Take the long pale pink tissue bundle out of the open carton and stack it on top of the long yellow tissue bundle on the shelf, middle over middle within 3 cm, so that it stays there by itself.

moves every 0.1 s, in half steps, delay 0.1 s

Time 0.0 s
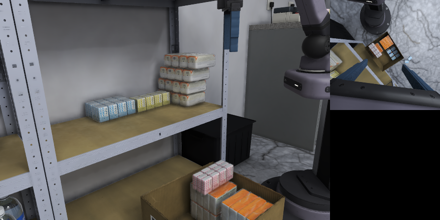C516 R555513470500600500491500400128e625447501

hold
R498514504500498503500
R492538509500496506500
R489566515498490507500
R487590522496486511500
R489600523495484515500
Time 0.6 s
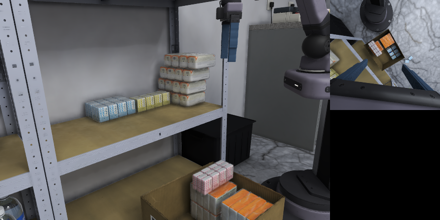C516 R553524472496600499496499400128e626446502

R490604525496482517500
R490606525496482517500
R490604525496482520500
R490604528497484521500
R488602529498486523500
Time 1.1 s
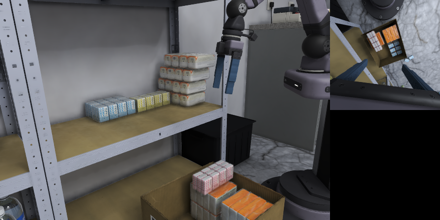C516 R550552479481598493513495401128e628445505

R489602530500486521500
R494600532503488521500
R498600534504490523500
R502600536504488523500
R503598537504486523500
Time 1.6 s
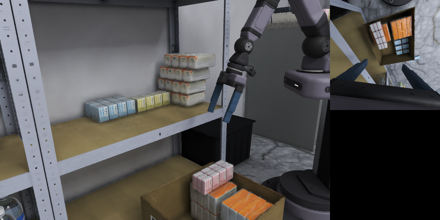C516 R549580488463592491526500403128e618450505

R507600539503484521500
R505598539502480520500
R503596534497478518500
R506598532490476516500
R507596529486476515500
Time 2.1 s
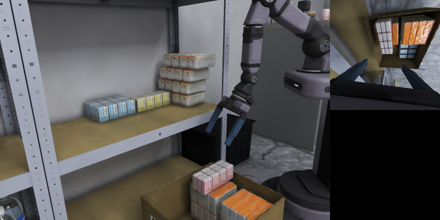C516 R551607497450585482542506410128e596468509

R512594529486474515500
R518594532485474516500
R522580531485478513500
R522558526488484511500
R516536518494490508500
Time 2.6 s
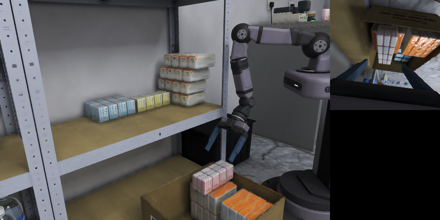C516 R555631505446574459561500421128e584500535

hold
R501502502
hold
hold
R497512500
R492530499500500497500
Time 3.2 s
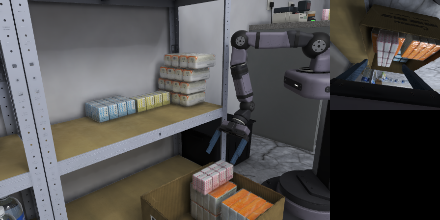C516 R557634507446572456563500423128e586507543

R486550496
R483562496
R485564498
R486560496500498500500
R490548495
